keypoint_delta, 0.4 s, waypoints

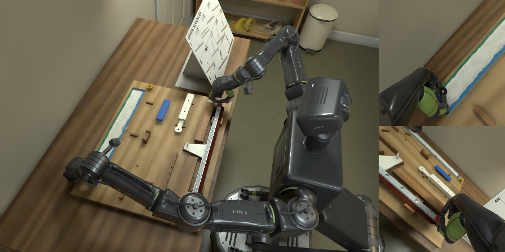R 154 895 807, 0 100 -1, -99 0 13, 0, tips 17 40 106, 19 52 107, 6 44 68, -10 42 61, -22 40 54. L -315 926 479, 0 100 -1, 86 0 -51, 9, tips 17 -29 107, 18 -62 108, 6 -43 75, -10 -40 66, -21 -39 59. Base. Camera 945, 3 79 61, 100 -4 0

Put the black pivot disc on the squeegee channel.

R499493501505500499496500499t500501499i500498499m500500500r500500500l501500500 L500497500492499505507499496t501496498i501505497m500500496r500500496l501500497 B500500500
